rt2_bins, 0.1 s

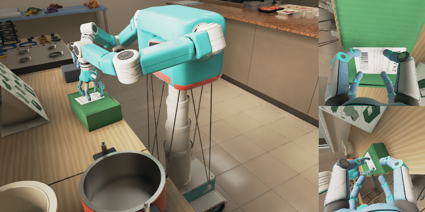R 409 -252 183, 47 66 -58, -81 8 -57, 52, tips 0 -33 123, 32 0 123, 0 33 124, -33 0 123. L 425 -67 93, 1 -2 -100, 59 81 -1, 69, tips 0 41 123, 40 0 123, 0 -41 123, -41 0 123. Base. Camera 650 982 607, -41 -76 -50, -87 50 -4

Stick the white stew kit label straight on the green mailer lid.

0 128 128 128 128 128 128 154 128 128 128 128 128 128 128 128 128 128 128 128 128 127 127 128 128 128 116 128 128 128 128 128 128 128 128 128 128 128 128 128 128 128
